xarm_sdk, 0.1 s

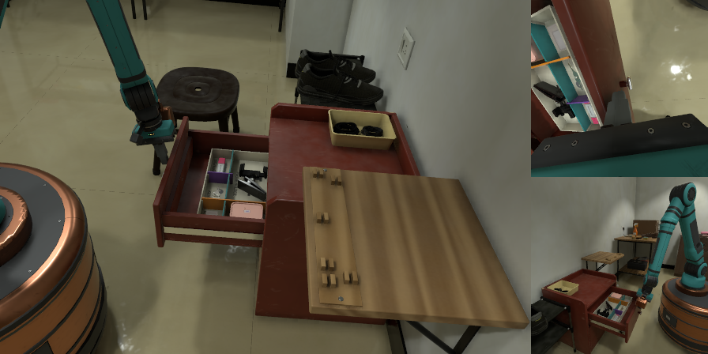R 420 381 413, 24 -1 -97, -97 0 -24, 0. Base. Camera 691 -646 1209, 3 78 -63, 100 3 8
arm.set_servo_cartesian([420.1, 381.2, 413.0, -166.2, -0.3, -90.2])
arm.set_gripper_position(0)
base.move(0.0, 0.0, 0.0)

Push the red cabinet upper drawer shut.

arm.set_servo_cartesian([423.0, 381.3, 413.0, -166.2, -0.3, -90.2])
